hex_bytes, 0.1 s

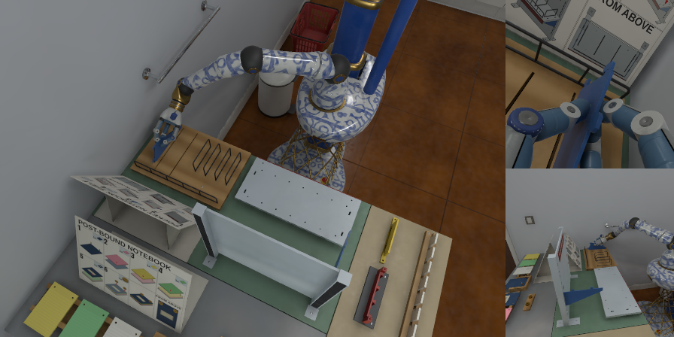R -366 1183 761, -40 41 -82, -90 0 44, 0, tips 0 -8 146, 5 4 146, -5 5 145. Base. Camera 1264, 0 88 48, 100 -1 0

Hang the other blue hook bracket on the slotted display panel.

80D7FC7F7800800800BC8800800800800800800800800800800800800
